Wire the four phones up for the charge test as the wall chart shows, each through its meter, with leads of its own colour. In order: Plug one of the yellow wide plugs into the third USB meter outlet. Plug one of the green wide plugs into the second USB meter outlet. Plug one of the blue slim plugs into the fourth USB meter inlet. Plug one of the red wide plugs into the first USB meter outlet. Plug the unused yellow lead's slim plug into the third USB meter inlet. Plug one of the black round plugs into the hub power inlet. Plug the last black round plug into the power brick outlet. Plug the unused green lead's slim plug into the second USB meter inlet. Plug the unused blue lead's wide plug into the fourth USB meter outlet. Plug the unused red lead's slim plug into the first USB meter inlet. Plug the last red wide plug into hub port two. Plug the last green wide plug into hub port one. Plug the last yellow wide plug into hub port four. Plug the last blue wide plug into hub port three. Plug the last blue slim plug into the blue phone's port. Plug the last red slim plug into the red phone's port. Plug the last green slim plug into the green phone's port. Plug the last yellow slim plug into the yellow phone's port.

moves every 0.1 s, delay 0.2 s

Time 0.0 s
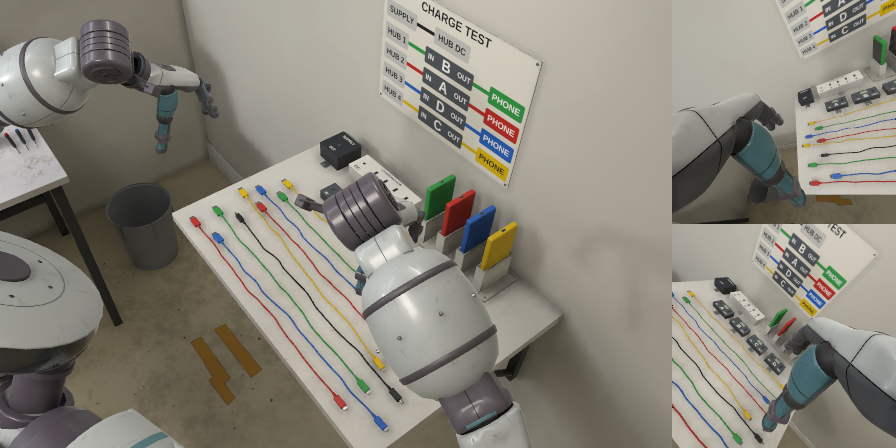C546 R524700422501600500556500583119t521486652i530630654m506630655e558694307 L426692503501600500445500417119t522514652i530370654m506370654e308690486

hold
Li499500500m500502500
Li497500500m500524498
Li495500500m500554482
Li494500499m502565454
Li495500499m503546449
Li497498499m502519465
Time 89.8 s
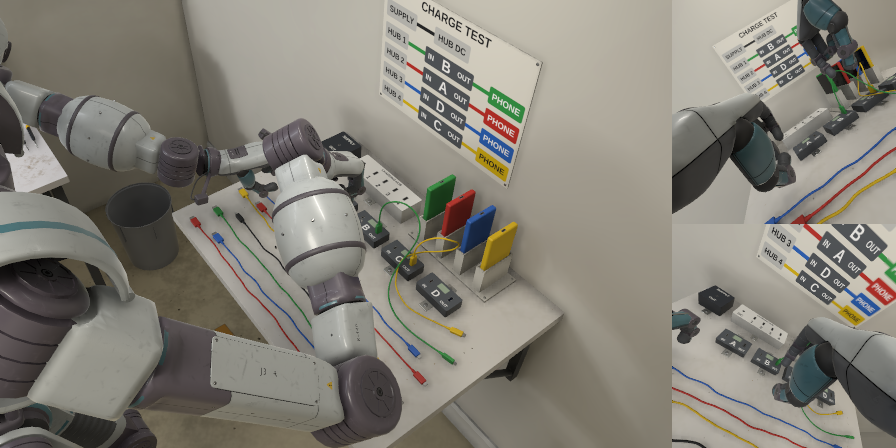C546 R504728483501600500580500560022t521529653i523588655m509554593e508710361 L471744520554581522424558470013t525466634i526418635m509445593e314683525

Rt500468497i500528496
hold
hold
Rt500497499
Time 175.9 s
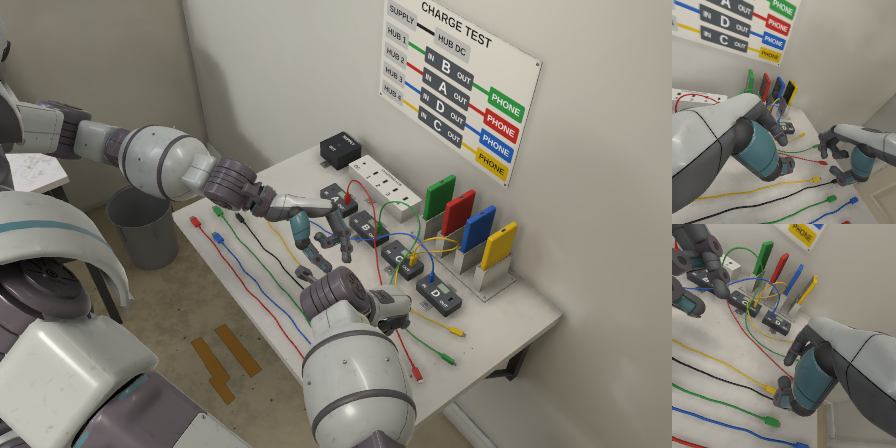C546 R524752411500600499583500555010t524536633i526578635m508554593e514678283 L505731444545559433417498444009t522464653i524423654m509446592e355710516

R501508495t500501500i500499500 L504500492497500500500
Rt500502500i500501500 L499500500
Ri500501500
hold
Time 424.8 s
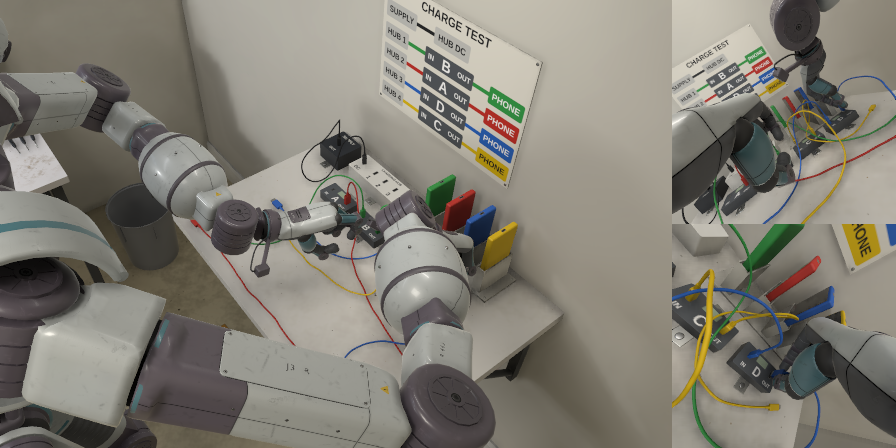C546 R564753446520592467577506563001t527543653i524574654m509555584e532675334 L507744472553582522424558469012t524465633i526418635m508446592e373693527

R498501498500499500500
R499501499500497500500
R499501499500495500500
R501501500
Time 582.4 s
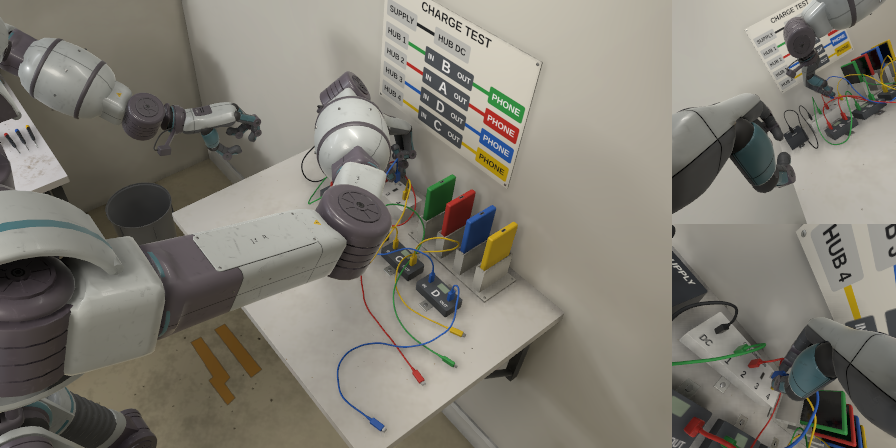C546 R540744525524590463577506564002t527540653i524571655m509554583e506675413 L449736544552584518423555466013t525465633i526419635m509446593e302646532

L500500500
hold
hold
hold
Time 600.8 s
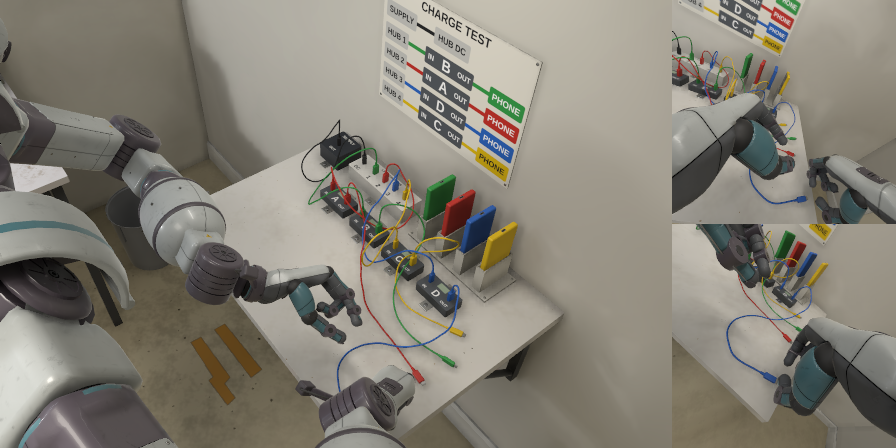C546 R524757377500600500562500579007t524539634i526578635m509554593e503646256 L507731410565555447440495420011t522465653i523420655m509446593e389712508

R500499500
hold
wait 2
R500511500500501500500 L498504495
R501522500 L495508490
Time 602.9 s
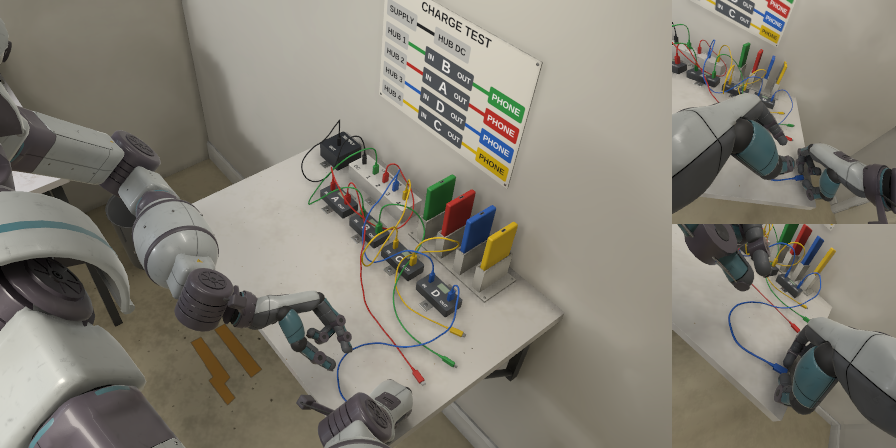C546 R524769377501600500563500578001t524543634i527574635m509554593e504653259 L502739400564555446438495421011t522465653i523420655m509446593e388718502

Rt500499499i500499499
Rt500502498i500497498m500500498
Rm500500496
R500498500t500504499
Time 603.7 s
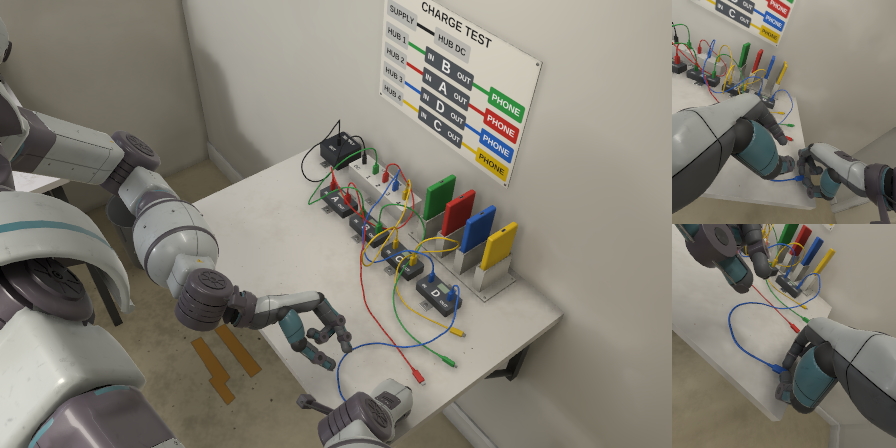C546 R524768377501600500563500578000t524544633i527571635m509554589e504652258 L503739400564555446438495421011t522465653i523420655m509446593e388718502

R500488505511500513500t501507497m500500497 L515521488e511508486
R499488506511500513500i501493497m500501497 L521530481e515511479
R499489506511500513500t500508496m500501497 L521529481e515512478
R501491505508501510500t501509496i502492496 L515521487e510508484
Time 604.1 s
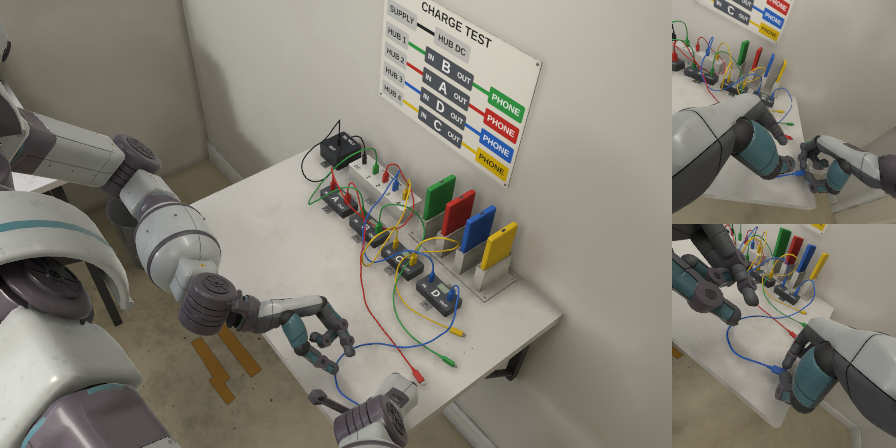C546 R523763379487599510563500578000t524544633i527571635m509555584e503648256 L505742398564555446438495422011t522465653i523420655m509446593e390719500

L506511494e504505492
R500497502502500502500i501491496m500500498 L501502499
R499500500
hold
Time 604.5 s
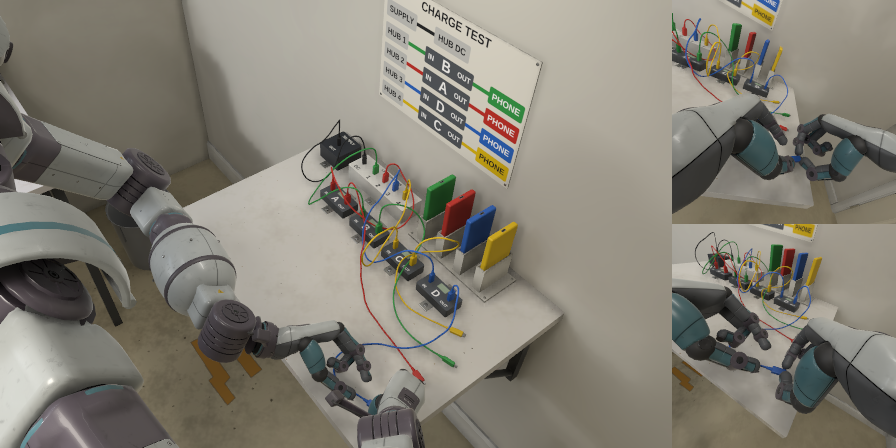C546 R523759382475594521563500577000t524544633i528571636m509556581e503646256 L512751393564555446438496422011t522465653i523420655m509446593e394723493

hold
hold
hold
hold
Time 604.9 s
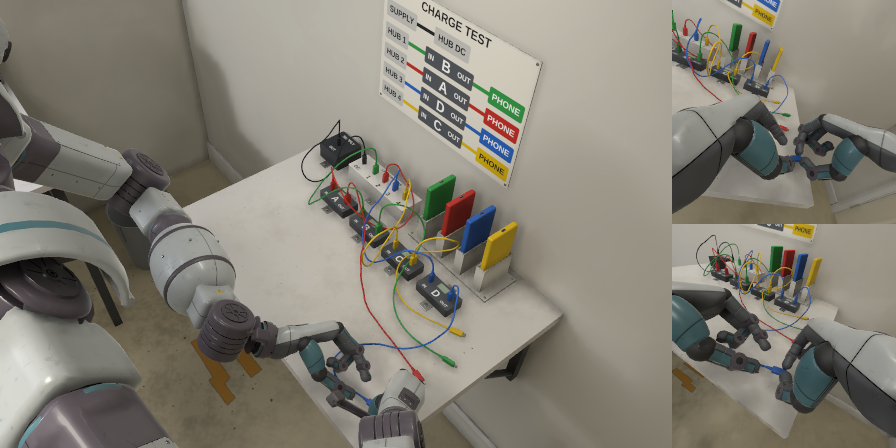C546 R523759381474594522563500577000t524544634i527571636m509556579e503646256 L511751393564555446438495421011t522465653i523420655m509446593e394723493

hold
L503509495498497497500
L507517490496494494500
L508519487496495495500e496518475
L510512489498497497500e503509483
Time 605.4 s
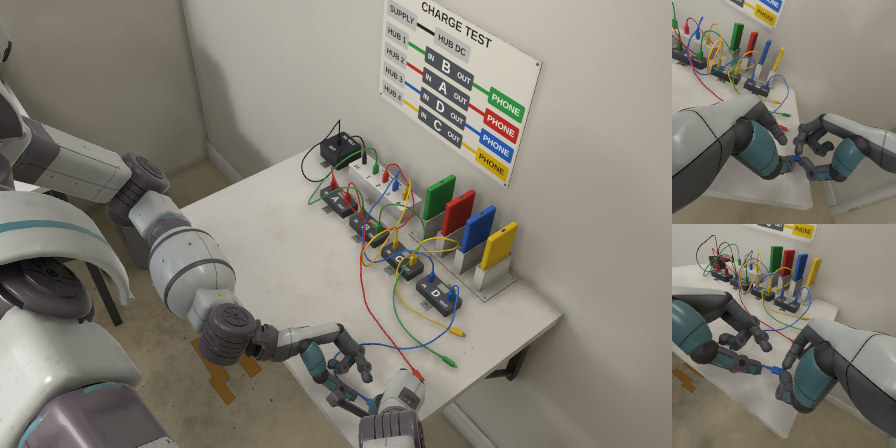C546 R523759382474594522563500577000t524544634i527571636m509556579e503646256 L512753392567553447440495420011t522465653i523420655m509446593e394724492

L509508493e506504489
L507506495e505503492
L504503498e503502496
Le501500498
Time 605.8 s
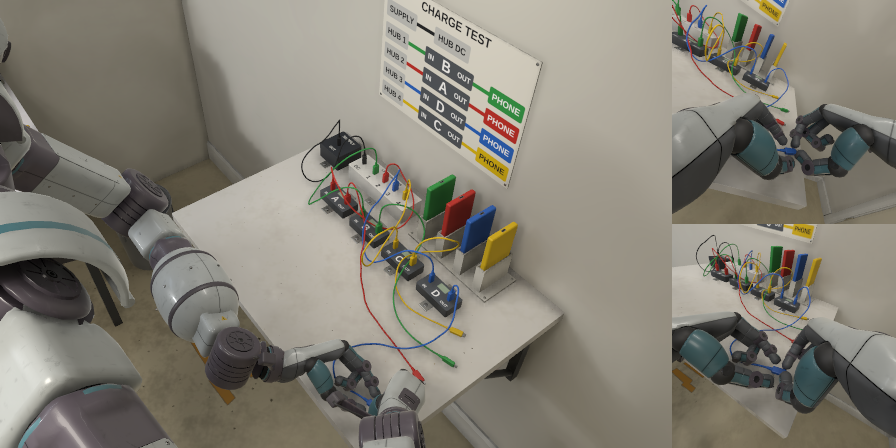C546 R523759381474594522563500577000t524544634i527571636m509556579e503646256 L516758388570549448443495418011t522465653i523420655m509446593e394729483

hold
hold
hold
hold
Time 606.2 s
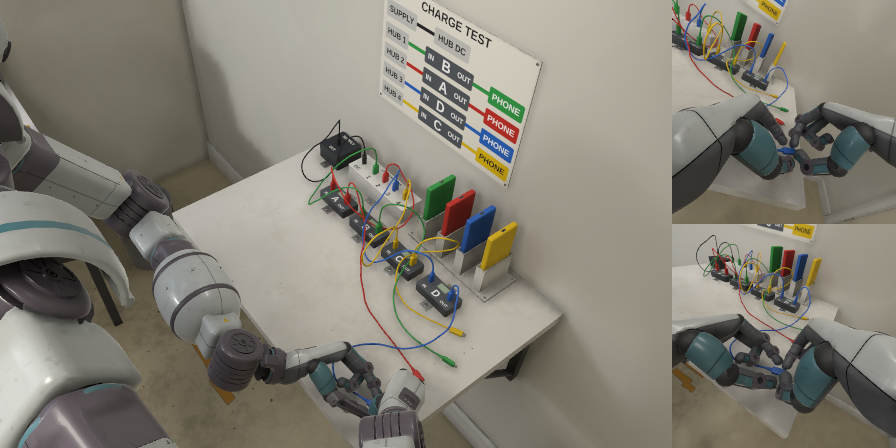C546 R523759381474594522563500577000t524544634i527571636m509556579e503646256 L517758388571549448443496418011t522465653i523420655m509446593e394729483

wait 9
Ri502491494
hold
hold
hold
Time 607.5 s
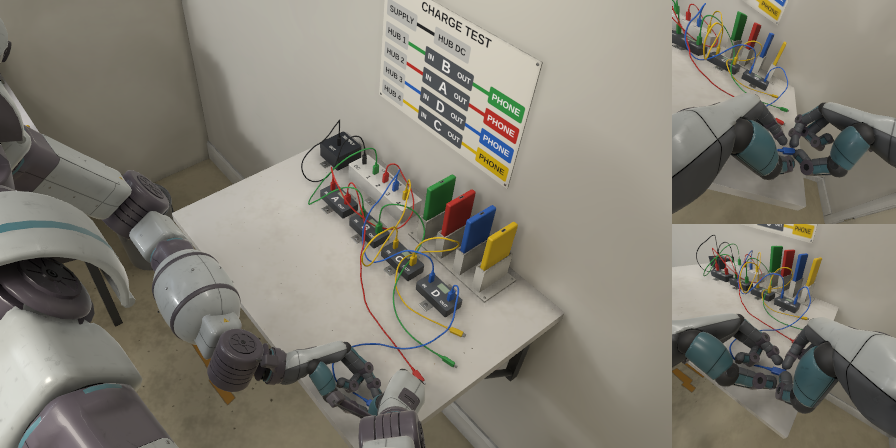C546 R523759382474594522563500577000t524544634i527571636m509556579e503646256 L517758388571549448443496418011t522465653i523420655m509446593e394729483

hold
hold
hold
hold
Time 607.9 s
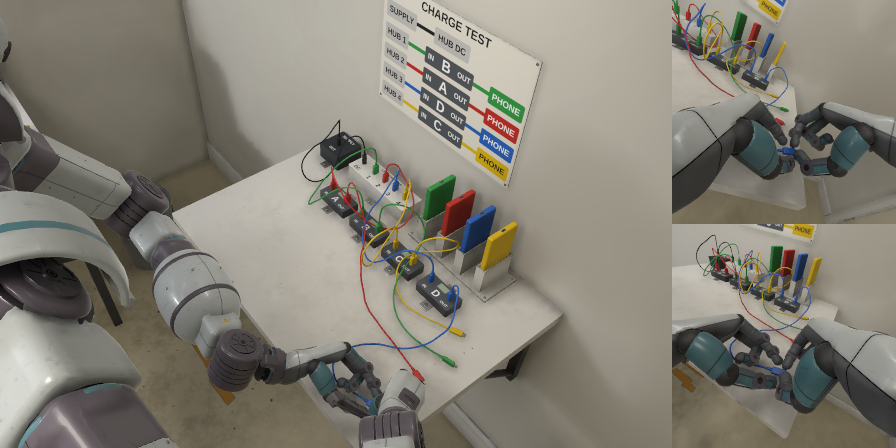C546 R523759382474594522563500577000t524544634i527570635m509556579e503646256 L517758388571549448443496418011t522465653i523420655m509446593e394729483

hold
hold
hold
hold
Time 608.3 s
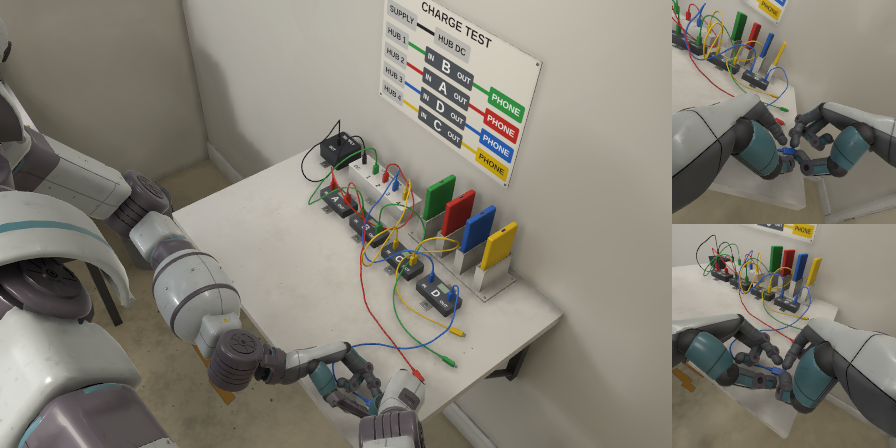C546 R523759382474594522563500577000t524543634i527570635m509556579e503646256 L517758388571549448443496418011t522465653i523420655m509446593e394729483

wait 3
L500501500500501500500t500498500i500501500
L500501500500503500500t499495500i500505500
Lt499495500
Lt500495500i501506500
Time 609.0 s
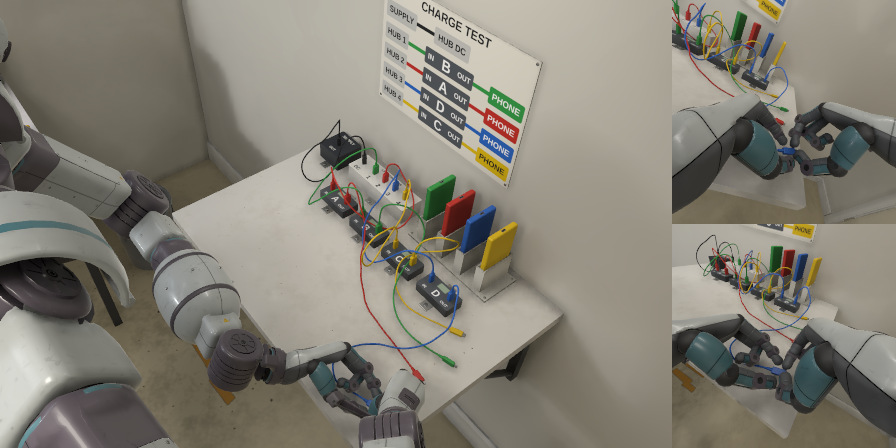C546 R523759381474594522563500577000t524543634i527570635m509556579e503646256 L517759387570549448442496418010t522463653i523420655m509446593e394729484

Lt501495500i501505500
Ri501492496 Lt500495500i500505500
Lt500498500i500501500
Lt500493498i501508498m500500498
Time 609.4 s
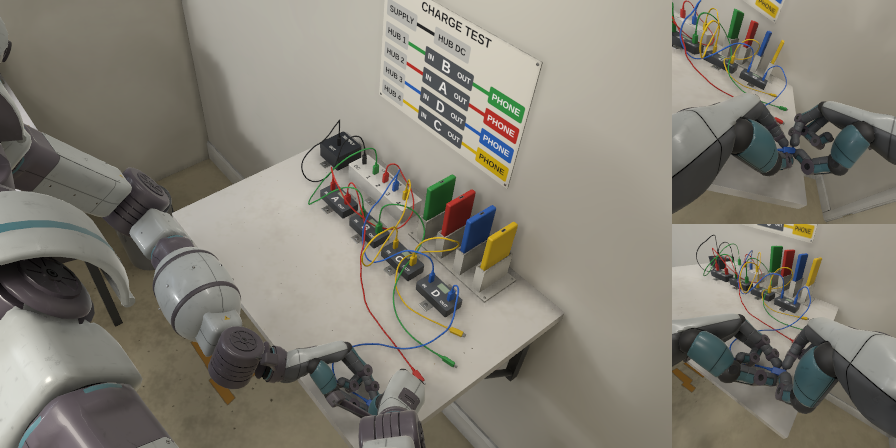C546 R523759382474594522563500577000t524543634i527570635m509556579e503646256 L517759388569549447441496419001t521458653i524426655m509446593e394729484

Lt501487496i502514496m500501496
Lt502482494i503519493
Lm500500496
Lm500500496
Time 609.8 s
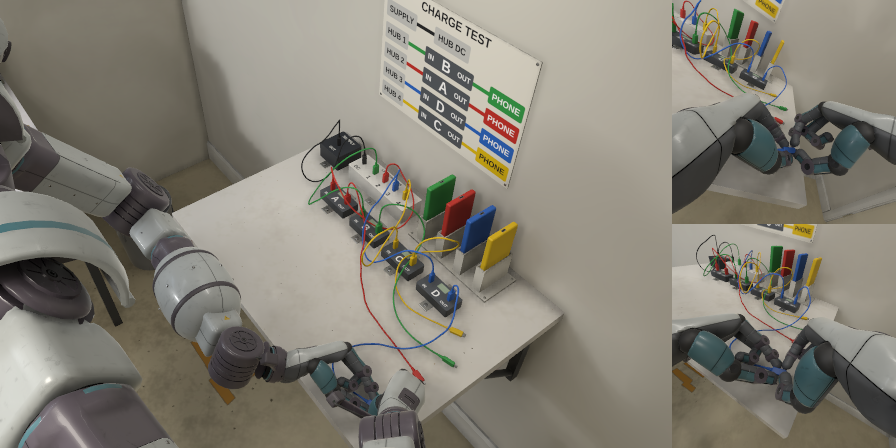C546 R523759382474594522563500577000t524543634i527570635m509556579e503646256 L517759388569549447441496419000t521456653i524428655m509446591e394729484

Lm500500496
Lm500500496
Lt505483495m500500497
Lt506484495
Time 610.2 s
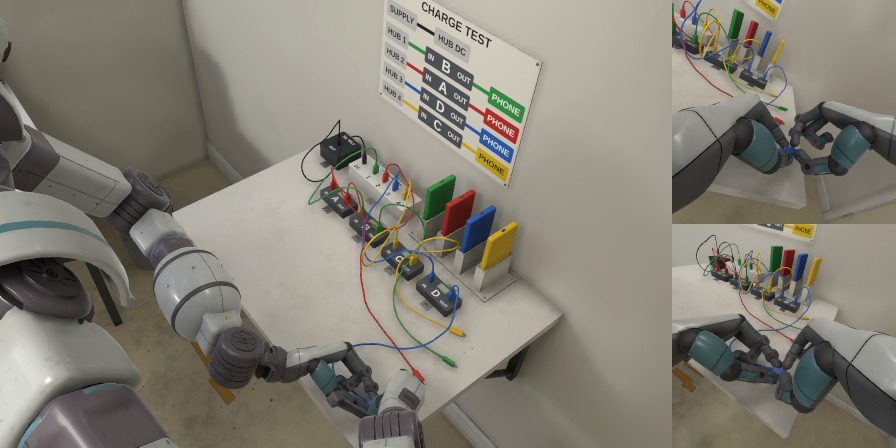C546 R523759381474594522563500577000t524543634i527570635m509556579e503646256 L517759388569549447441496419000t521455653i524428655m509446586e394729484

Lt507484495
Lt507484495
hold
L501500500t504483494i503517494
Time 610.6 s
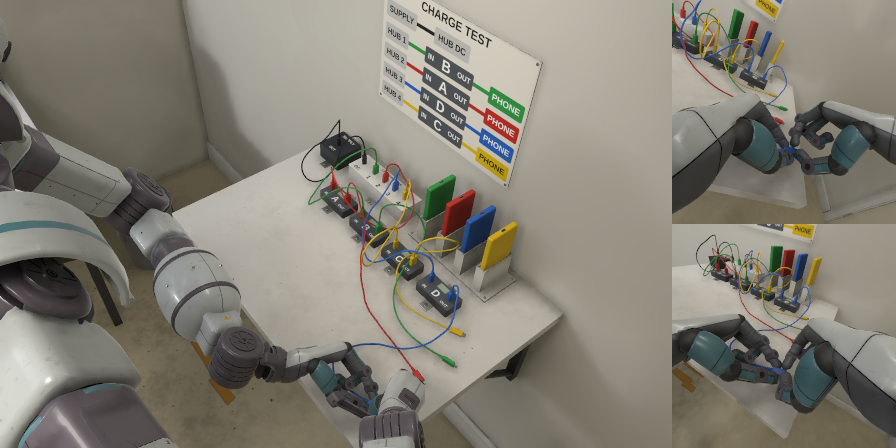C546 R523759381474594522563500577000t524544634i527571636m509556579e503646256 L517759388569549447441496419000t524456654i524429655m509446583e394729484

hold
hold
hold
hold
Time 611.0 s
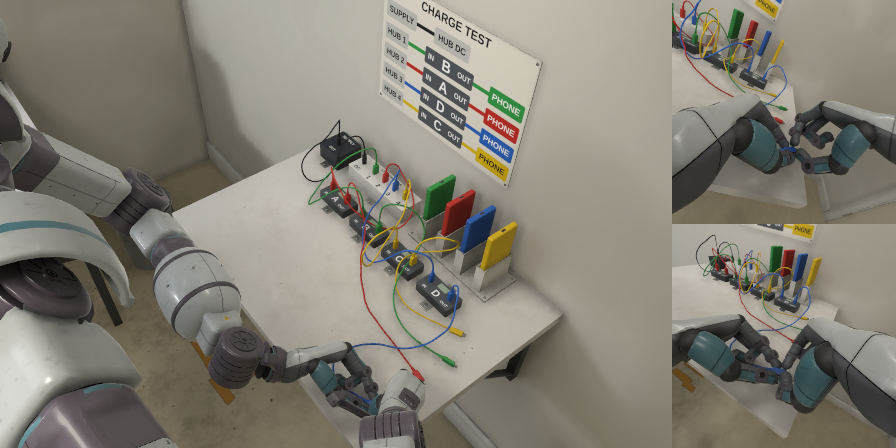C546 R523759381474594522563500577000t524544634i527571636m509556579e503646256 L517759387569549447441496419000t525456653i524429655m509446583e394729484

R499500500t501505498i501496498
Rt499500500i500499500
Rt500499500i500501500
R500500500
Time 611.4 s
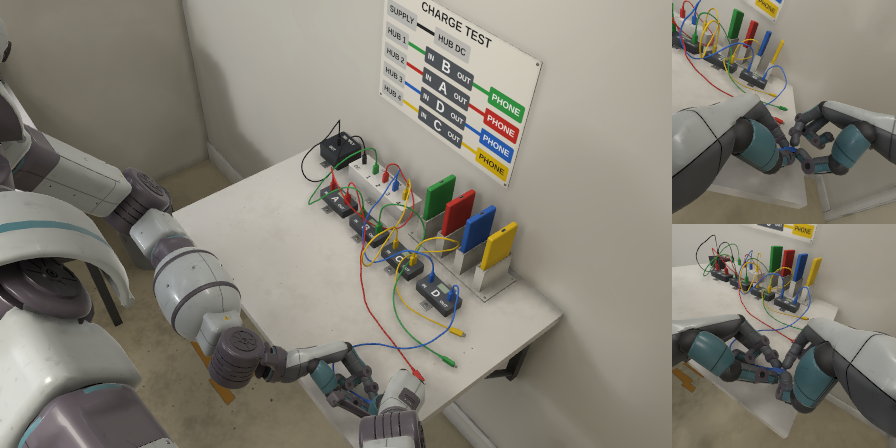C546 R523759381474594522563500577000t524544633i527571636m509556579e503646256 L517759388569549447441496419000t525456653i524429655m509446583e394729484

Rt501498500i500501500
Rt500498500i500502500
Rt500494500i499506499m500500501
Rt500490501i499508499m500499506
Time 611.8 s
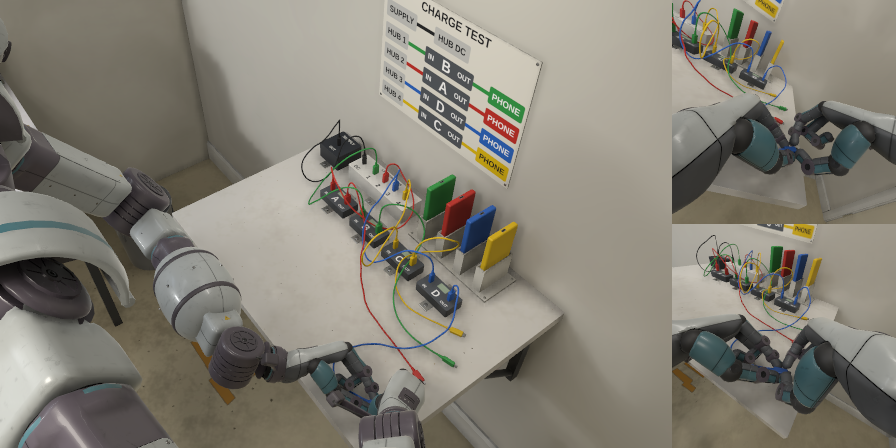C546 R523759382474594522563500577001t524543633i527572636m509556579e503645256 L517759387569549447441496419000t526455653i524428655m509446583e394729484

Rt501490501i499505500m500500507
Rt501493500i500502500m500500507
Rm500500507
Rt501500499m500499506
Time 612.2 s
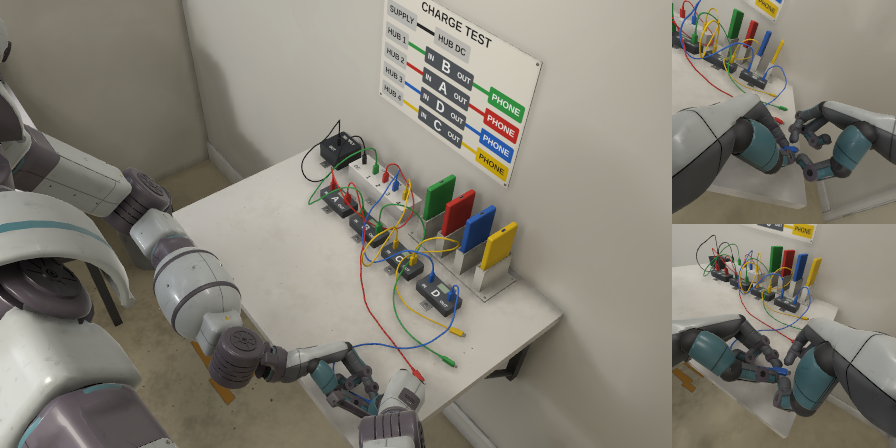C546 R523759381474594522563500577014t524533634i526580636m509555585e503645256 L517759388569549447441496419000t526455653i524428655m509446583e394729484

R500499500t500503500
Rt500505499m500500502
R502496498501500501500
R506490495502500503500t500503500
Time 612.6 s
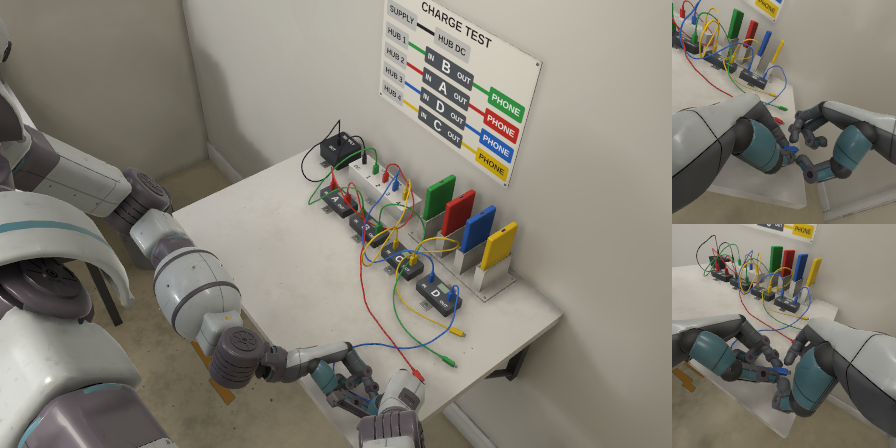C546 R523759381474594522563500577014t524533633i526580635m509554592e503645255 L517759388569549447441496419000t526455653i524428655m509446583e394729484

R510485492504500505500
R511485491504500506500
R512489490504500505500
R513491490504500505500
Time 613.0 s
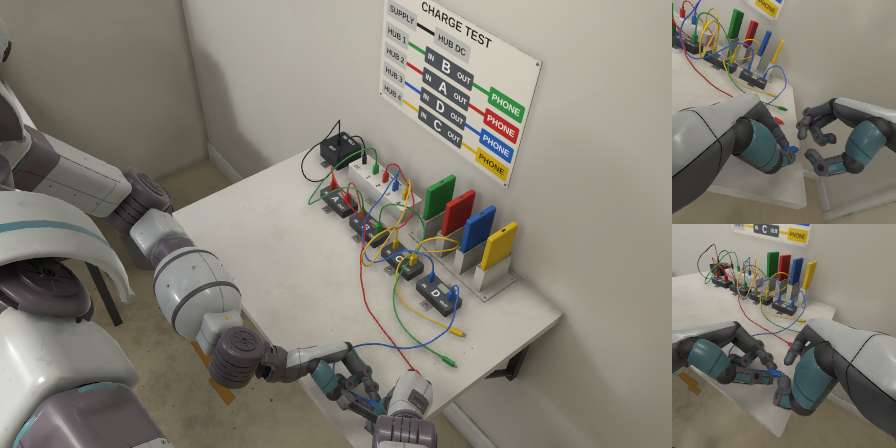C546 R526754379469591526563500577010t524536633i526580635m509554593e501641253 L517759387569549447441496419000t527455653i524428655m509446583e394729484

R513492490504500505500
R512492491504500504500
R508494494503500503500
hold
